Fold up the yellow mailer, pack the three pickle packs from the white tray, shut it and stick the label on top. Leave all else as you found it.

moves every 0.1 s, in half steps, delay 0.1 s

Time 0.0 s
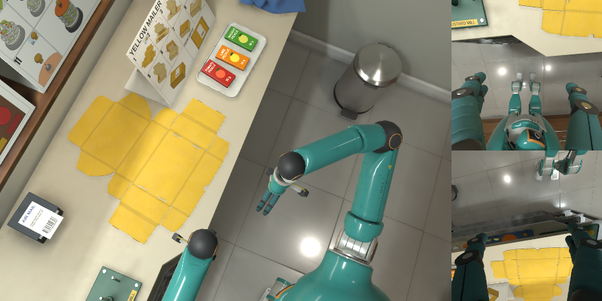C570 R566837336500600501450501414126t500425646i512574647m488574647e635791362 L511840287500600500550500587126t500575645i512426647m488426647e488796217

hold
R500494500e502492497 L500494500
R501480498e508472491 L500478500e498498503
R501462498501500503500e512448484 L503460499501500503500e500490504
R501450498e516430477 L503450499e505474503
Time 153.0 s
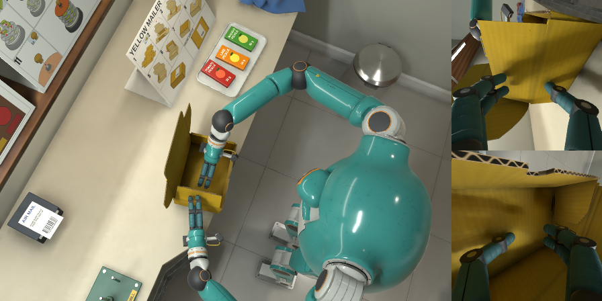C570 R515885360480581445483442420043t500474643i512534647m488534647e591834431 L506871331491520597496598479057t500537645i512461647m488465646e564868222

R503526502t500501501i500495499m500495499 L499500521466494510500t500502500i500501500m500496500e446454481
R504524500t500504500i500491498m500491498 L501504522466494510500t500506501i500498500m500493500e451462496
R503522499t500504500i500489498m500489498 L502508520466494510500m500495500e456474511
Rt500486505i500499501m500499501 L503506518465492511500
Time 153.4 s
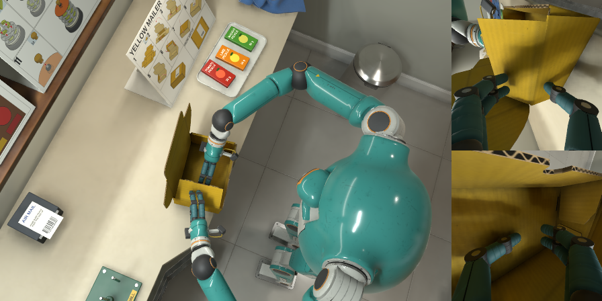C570 R516888361480581445483442420025t500485640i512527645m488527645e592835431 L506871334485543589490589455061t500539645i512461646m488461647e554859221

R501512498t500481506 L502508515468492511500t500503500
Rt500477507 L499504509480494506500
Rt500476506 Lt500501500
Rt500474507
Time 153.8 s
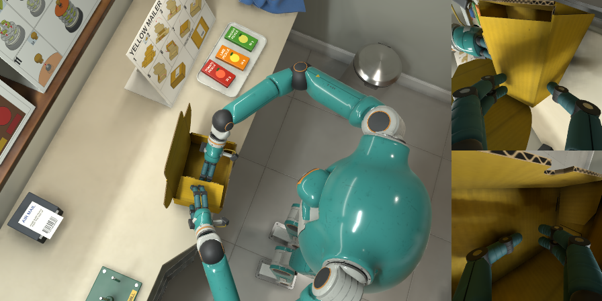C570 R516887360479580444484441421027t500483641i512527647m488527647e592835431 L506872336478557579486578439066t500543645i512459646m488460646e549858224

Rt500472506 Lt500499500
Rt500470506 L498504503497500501500t500499500
R502526504t500469505 L499508506485498505500t500496500i500503500m500503500
R503532507t500467505 L501510510472496511500t500492500i500506500m500506500
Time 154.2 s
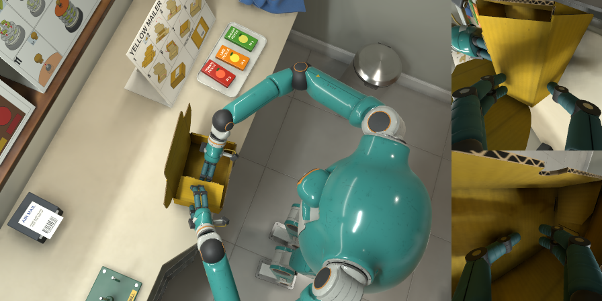C570 R516886360479580444484441421029t500481643i512527647m488528647e591835431 L506873336477559578486577438066t500542645i512458646m488460646e548857225

R503532507t500465505 L501512510466494514500t500485498i500512499m500512499
Rt500463505 L498514511465494516500t500488498m500509499
Rt500462505 L498514511465494516500t500492499
Rt500461504 L499514509466494514500t500496500i500506500m500501500
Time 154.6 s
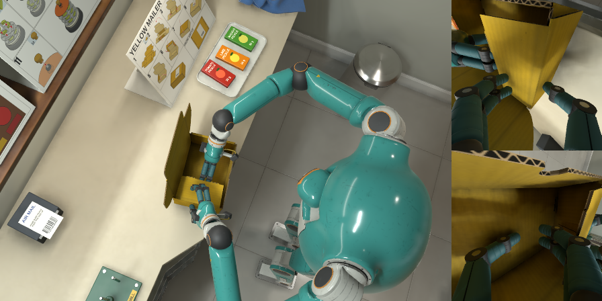C570 R516887360479580444484441421027t500481642i512526647m488526647e592835431 L507875337467572561482558421050t500534645i512464646m488470646e541855234

R502530504t500459504 L499520509468494514500
Rt500457504i500506500m500506500 L499524506468496514500
Rt500456504i500508501m500508501 L498524503471498513500
Rt500455503i500510501m500510501 L498522503475498511500
